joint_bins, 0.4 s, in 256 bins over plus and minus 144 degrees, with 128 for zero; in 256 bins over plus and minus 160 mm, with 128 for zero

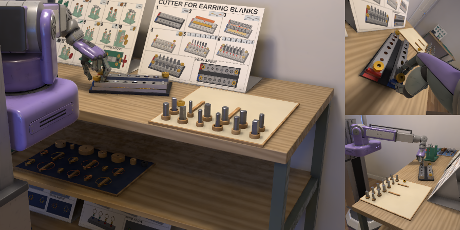R joints -28 80 137 -37 -93 109, 625 180 52, 0 -3 -100, 21 -98 3, 33, tips 13 24 121, 24 71 124, 5 72 122, -8 29 71, -17 30 62. Torso joints 702. Base. Camera -864 -854 626, 83 42 -37, 45 -89 1

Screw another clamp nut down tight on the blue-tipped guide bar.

128 128 123 127 130 126 84 129 129 128 128 128 128 129 126 128 128 129 131 127 130 130 128 128 128 128
